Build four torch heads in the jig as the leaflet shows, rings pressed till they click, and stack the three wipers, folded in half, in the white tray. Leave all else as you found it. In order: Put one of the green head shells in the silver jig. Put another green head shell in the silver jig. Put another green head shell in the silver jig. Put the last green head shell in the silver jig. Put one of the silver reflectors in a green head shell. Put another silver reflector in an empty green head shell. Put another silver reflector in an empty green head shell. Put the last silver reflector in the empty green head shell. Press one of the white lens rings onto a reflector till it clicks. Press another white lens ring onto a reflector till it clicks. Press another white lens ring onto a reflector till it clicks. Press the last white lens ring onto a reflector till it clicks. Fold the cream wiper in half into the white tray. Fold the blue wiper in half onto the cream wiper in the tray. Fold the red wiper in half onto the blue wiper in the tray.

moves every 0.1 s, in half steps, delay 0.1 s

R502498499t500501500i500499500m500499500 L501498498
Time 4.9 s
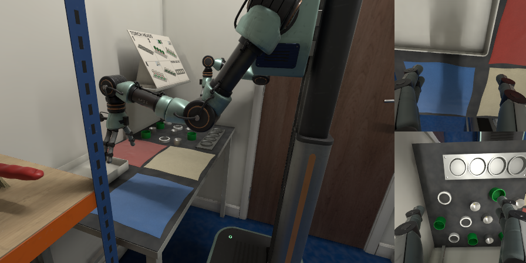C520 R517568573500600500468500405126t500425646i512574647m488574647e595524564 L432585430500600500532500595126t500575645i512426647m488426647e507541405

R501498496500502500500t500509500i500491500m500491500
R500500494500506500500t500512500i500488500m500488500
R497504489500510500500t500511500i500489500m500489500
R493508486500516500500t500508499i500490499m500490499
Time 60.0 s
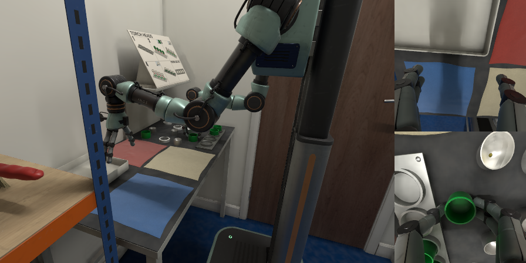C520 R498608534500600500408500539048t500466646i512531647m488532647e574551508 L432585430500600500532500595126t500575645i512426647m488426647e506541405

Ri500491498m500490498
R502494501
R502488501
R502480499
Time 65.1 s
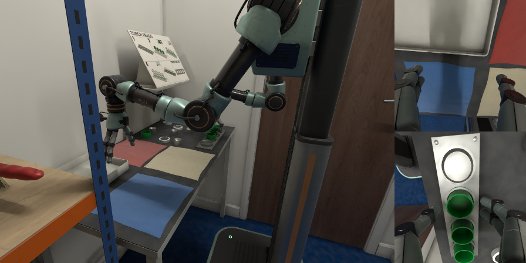C520 R523600532499600498407500537071t500455645i512544647m488544647e600550512 L432585430500600500532500595126t500575645i512426647m488426647e506541405

R475474501492518506500
R468484502492524506500
R464490503492528508500
R462490502494530509500
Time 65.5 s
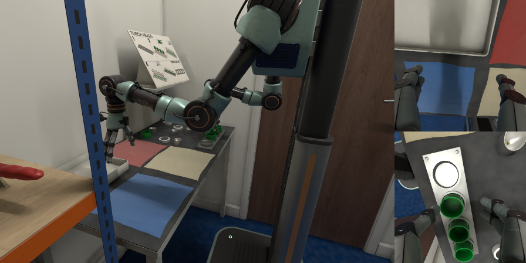C520 R517596533494600493414499551071t500455645i512544647m488544647e597550517 L432585430500600500532500595126t500575645i512426647m488426647e506541405

R463492500494530509500
R463492500492528508500
R463492500491528510500
R462492502491530510500
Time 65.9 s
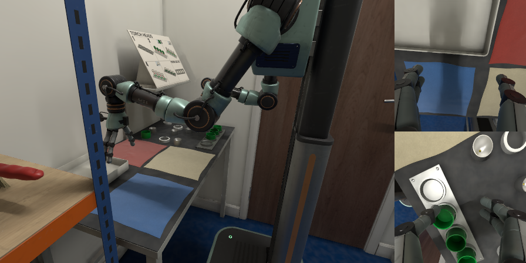C520 R508594533486598489427497569071t500455645i512544647m488544647e593550519 L432585430500600500532500595126t500575645i512426647m488426647e506541405

R463492500492528508500
R461492500494528509500
R463494500494530509500
R463492500494530509500
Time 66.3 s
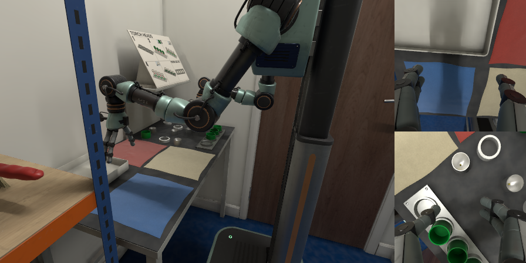C520 R499593533477597487444498583071t500455645i512544647m488544647e589550519 L432585430500600500532500595126t500575645i512426647m488426647e506541405

R461494500493528511500
R460496502493528511500
R458498501495528511500
R455502498497528512500
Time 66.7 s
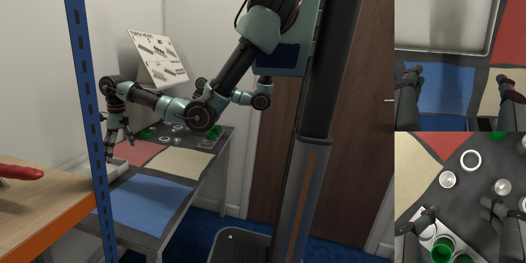C520 R490592534468594488464499593071t500455645i512544647m488544647e585551518 L432585430500600500532500595126t500575645i512426647m488426647e506541405

R453504498498528514500
R453506498500528515500
R451506497500530516500
R451506497500528516500
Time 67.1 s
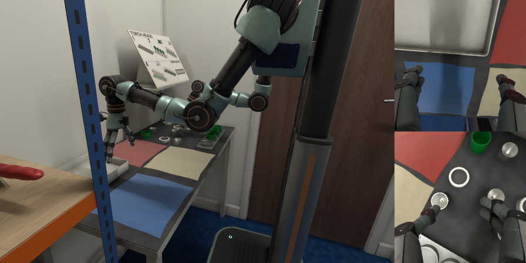C520 R479594533457590495484498599071t500455645i512544647m488544647e580551513 L432585430500600500532500595126t500575645i512426647m488426647e506541405

R453506498500528515500
R453506498500528515500
R451508497500528515500
R451508497500528515500
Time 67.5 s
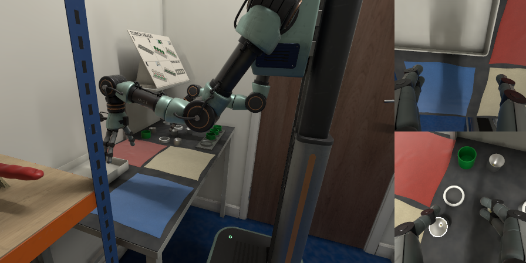C520 R468596533447585505506498600071t500455645i512544647m488544647e575552506 L432585430500600500532500595126t500575645i512426647m488426647e506541405

R452508500501524513500
R454510502499520510500
R453514506500514508500
R454516508500508506500
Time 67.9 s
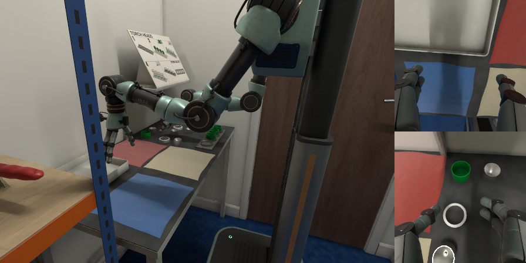C520 R457598534442580514523500597071t500455645i512544647m488544647e568550501 L432585430500600500532500595126t500575645i512426647m488426647e506541405

R458518511
R460518512
R464516511500502500500
R471512509
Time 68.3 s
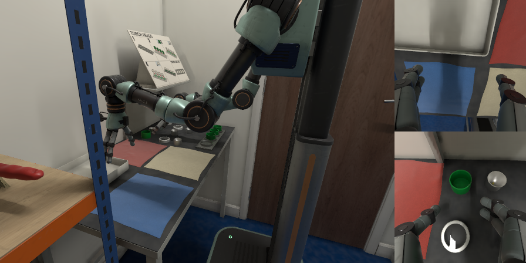C520 R447602536441579515525500597071t500455645i512544647m488544647e559548503 L432585430500600500532500595126t500575645i512426647m488426647e507541405

R480508505
R491504504
R498500501
hold
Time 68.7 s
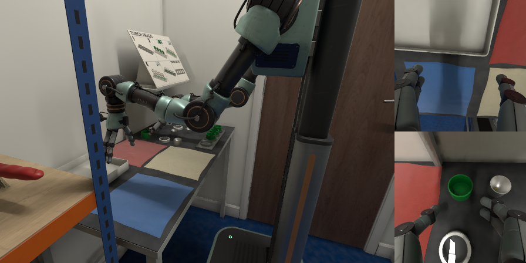C520 R443605537441579516526500597071t500455645i512544647m488544647e553546506 L432585430500600500532500595126t500575645i512426647m488426647e507541405

hold
hold
R498500501
R495502503
R488506505
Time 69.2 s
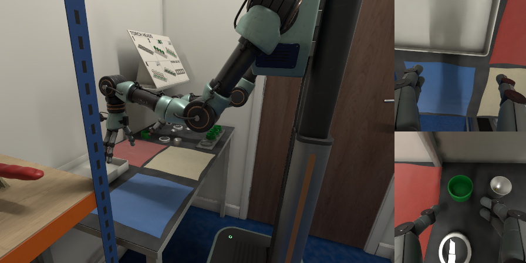C520 R442605538441579516526500597071t500455645i512544647m488544647e553546506 L432585430500600500532500595126t500575645i512426647m488426647e507541405

R484510506
R477510508
R473512507
R473510507
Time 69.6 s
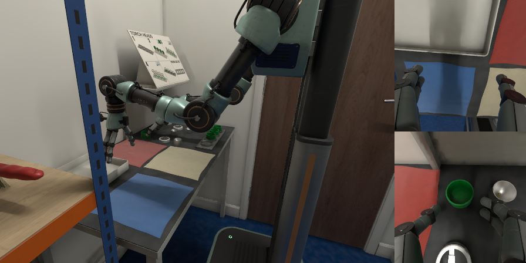C520 R437607539441579516526500597071t500455645i512544647m488544647e548544508 L432585430500600500532500595126t500575645i512426647m488426647e507541405

R475508508
R480506507
R484504504
R491502504
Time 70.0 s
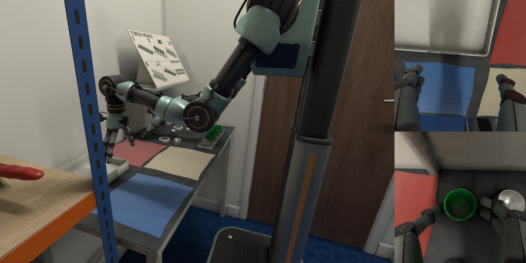C520 R432610541441579516526500597071t500455645i512544647m488544647e541540511 L432585430500600500532500595126t500575645i512426647m488426647e507541405

R495500503
hold
hold
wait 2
Rt500504500i500496500m500496500
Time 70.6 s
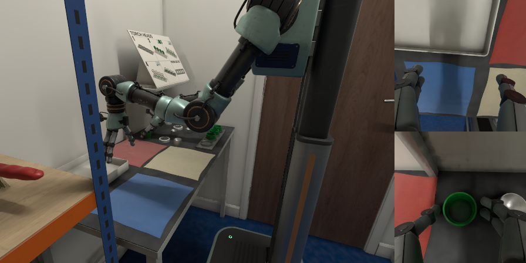C520 R430610541441579516526500597071t500455645i512544647m488544647e538538512 L432585430500600500532500595126t500575645i512426647m488426647e507541405

Rt500505500i500495500m500495500
Rt500505500
Rt500505500i500495500m500495500
Rt500505500i500495500m500495500
Rt500505500i500495500m500495500
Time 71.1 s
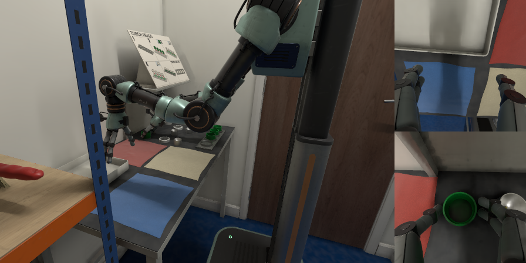C520 R430610541441579516526500597062t500460646i512539647m488539647e538538512 L432585430500600500532500595126t500575645i512426647m488426647e507541405

Rt500505500i500495500m500495500
Rt500505500i500495500m500495500
Rt500505500i500495500m500495500
Rt500505500i500495500m500495500
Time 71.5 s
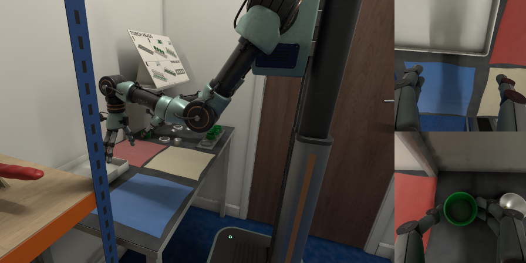C520 R430610541441579516526500597051t500466646i512534647m488535647e538538512 L432585430500600500532500595126t500575645i512426647m488426647e507541405

Rt500501500i500499500m500499500
Rt500505499i500497499m500497499
Rt500508498i500494499m500494499
Rt500510498i500493499m500493499
Ri500492499m500492499
hold
R504496499
R507492498
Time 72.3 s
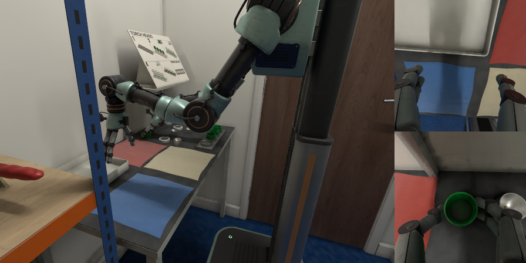C520 R431610541441579516526500597047t500468645i512532647m488533647e538538512 L432585430500600500532500595126t500575645i512426647m488426647e507541405

R516488496
R526484497
R538484496
R549482496
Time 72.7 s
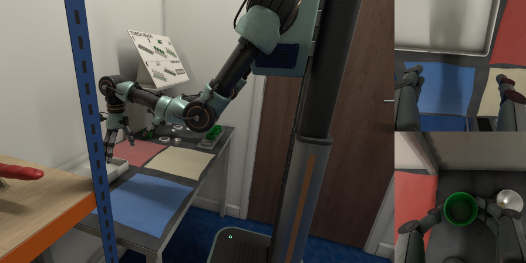C520 R434609541441579516526500597047t500468646i512532647m488533647e543541511 L432585430500600500532500595126t500575645i512426647m488426647e507541405

R559482495
R568484495
R574488495
R576490496
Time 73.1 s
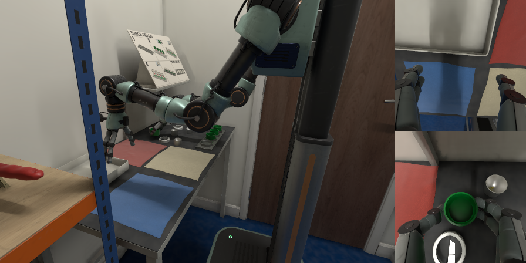C520 R446605540441579516526500597047t500468646i512532647m488533647e556547507 L432585430500600500532500595126t500575645i512426647m488426647e507541405

R578492496
R580496495500498500500
R580498495500496500500
R580498497500496500500
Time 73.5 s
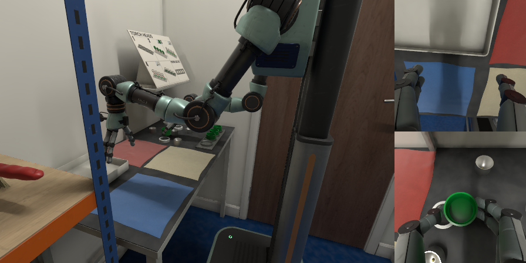C520 R463604539441579515525500597047t500468646i512532647m488533647e573551504 L432585430500600500532500595126t500575645i512426647m488426647e506541405

R578500496500496500500
R578500496500494500500
R569500498500494500500
R556500499500494500500
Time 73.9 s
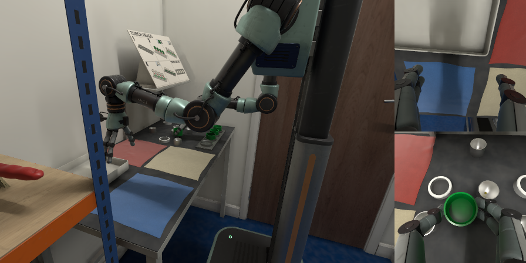C520 R479604538440579513522500598047t500468646i512532647m488533647e590552505 L432585430500600500532500595126t500575645i512426647m488426647e506541405

R538500498
R523500498
R511498499
hold
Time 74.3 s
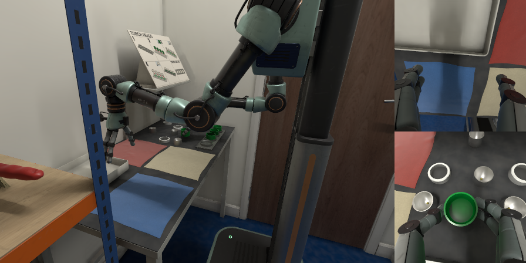C520 R488604538440579512519500598047t500468646i512532647m488533647e599550506 L432585430500600500532500595126t500575645i512426647m488426647e506541405

hold
R505498497500496500500
R507498496500492500500
R514498493500486500500
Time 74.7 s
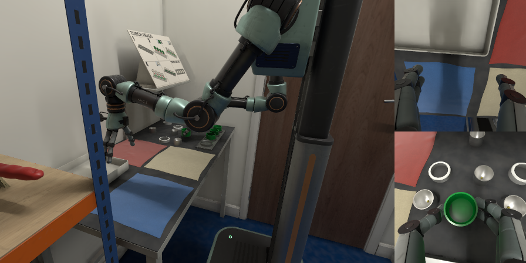C520 R489604537440579510517500599047t500468646i512532647m488533647e600550507 L432585430500600500532500595126t500575645i512426647m488426647e506541405

R520496489500482500500
R525494486500476500500
R527494483500472500500
R530494481500468500500
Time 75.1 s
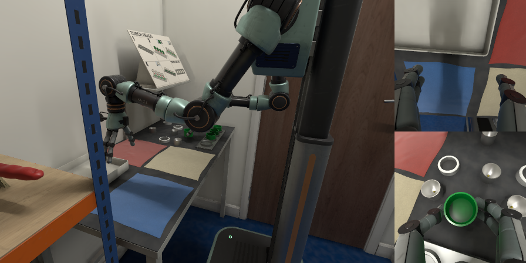C520 R493604535439579501502500600047t500468646i512532647m488533647e604549510 L432585430500600500532500595126t500575645i512426647m488426647e506541405

R530496481500468500500
R529496483500468500500
R529494483500468500500
R530494481498468499500
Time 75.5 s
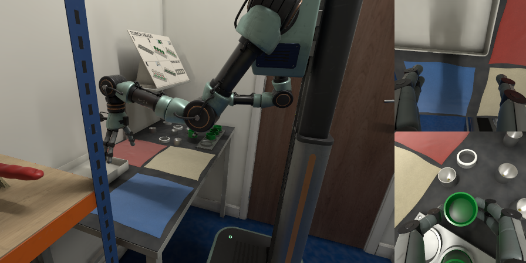C520 R500603530441579487478500598047t500468646i512532647m488533647e610546517 L432585430500600500532500595126t500575645i512426647m488426647e506541405

R528494481498468499500
R526496482500470500500
R523498483500470500500
R524498481500468500500
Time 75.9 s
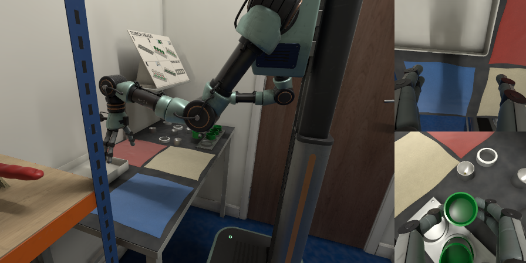C520 R505602526446580473456500590047t500468646i512532647m488533647e614543523 L432585430500600500532500595126t500575645i512426647m488426647e506541405

R521498483500468500500
R521498483501468498500
R521498483501468498500
R522498481500468500500
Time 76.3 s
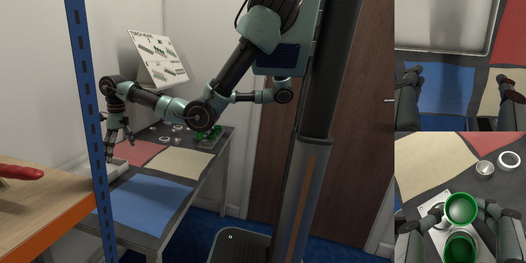C520 R510602522454580462436500577047t500468646i512532647m488533647e614542527 L432585430500600500532500595126t500575645i512426647m488426647e506541405

R522498481500470500500
R519500482500470500500
R519500482500470500500
R517500484500474500500
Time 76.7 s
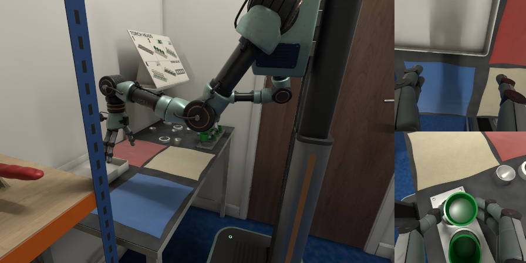C520 R515602518464580452420500560047t500468646i512532647m488533647e613542528 L432585430500600500532500595126t500575645i512426647m488426647e506541405

R516500488500480500500
R510500492500488500500
R505500495500494500500
R503500497
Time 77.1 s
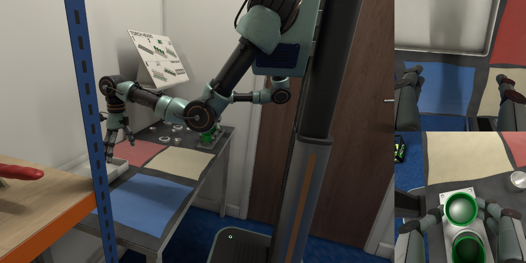C520 R517603516471580448413500549047t500468646i512532647m488533647e611543528 L432585430500600500532500595126t500575645i512426647m488426647e506541405

R502500499500498500500
hold
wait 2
R501500498
R501502498501500498500
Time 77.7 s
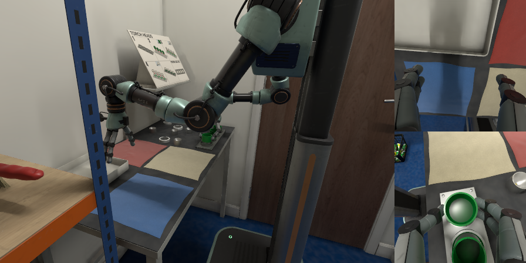C520 R518603516471580447412500548047t500468646i512532647m488533647e611543527 L432585430500600500532500595126t500575645i512426647m488426647e506541405

R502504499
R502506499502500499500
R502506499
R501506498502500499500
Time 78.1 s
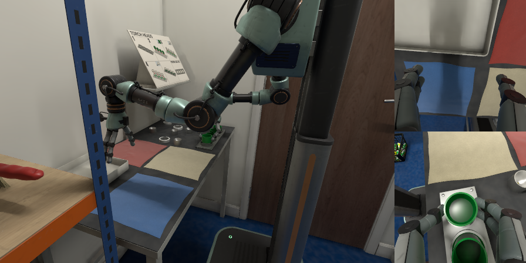C520 R518604516472581448412501548047t500468646i512532647m488533647e610544526 L432585430500600500532500595126t500575645i512426647m488426647e506541405

R501504498
R501502498502500501500
R502502501
hold
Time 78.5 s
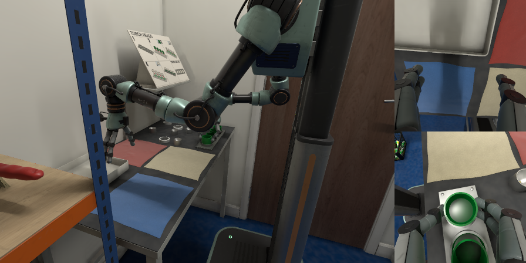C520 R518605516472582449412500548047t500468646i512532647m488532646e610544525 L432585430500600500532500595126t500575645i512426647m488426647e506541405

hold
Rt500505499i500496499m500497499
Rt500501500i500500501m500500501
Rt500499500i500502500m500502500
Rt500497500i500503500m500503500
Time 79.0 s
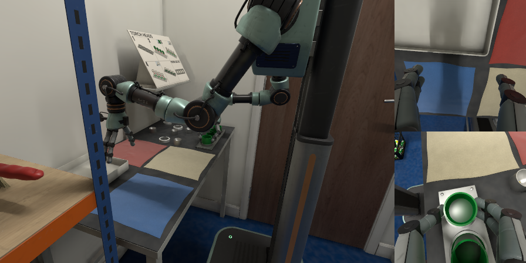C520 R518605516472582449412500548048t500467646i512532647m488532646e610544525 L432585430500600500532500595126t500575645i512426647m488426647e506541405

Rt500496500i500504500m500505500
Rt500492500i500508500m500509501
Rm500511501
Rm500506500
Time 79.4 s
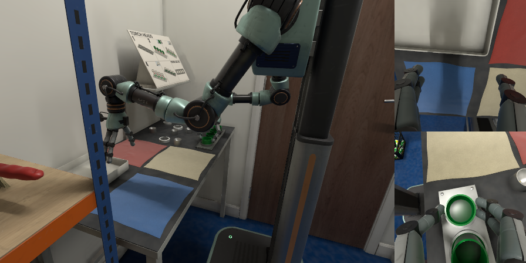C520 R518606516472582449412500548057t500462646i512536647m488536646e610544525 L432585430500600500532500595126t500575645i512426647m488426647e506541405

Rm500501500
hold
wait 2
R502494499t500503500i500498500m500498500
R502486501502500499500t500506499i500495499m500496499
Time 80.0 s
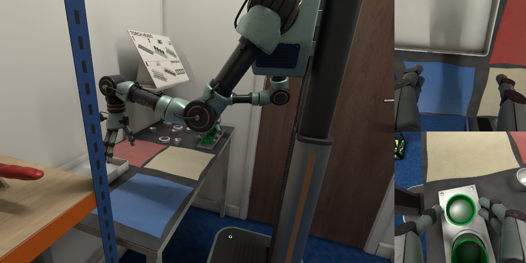C520 R518606516472582449412500548066t500458646i512541647m488541647e610544525 L432585430500600500532500595126t500575645i512426647m488426647e506541405

R501474502502502499500t500502500i500498500m500498500
R499466504502504499500t500499500i500501500m500500499
R497464505505508497500i500502500m500501500
R491466512505512495500m500501500
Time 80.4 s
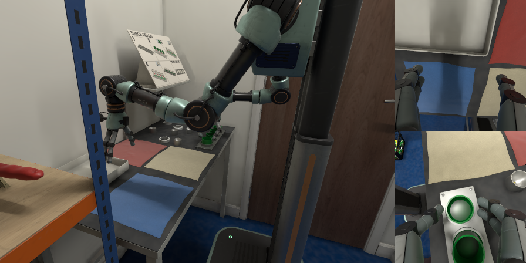C520 R518601517472583451413500549061t500461646i512538647m488539646e611543527 L432585430500600500532500595126t500575645i512426647m488426647e506541405

R485474517505518495500
R478482519503524495500
R473488522503530495500
R473492524505532495500
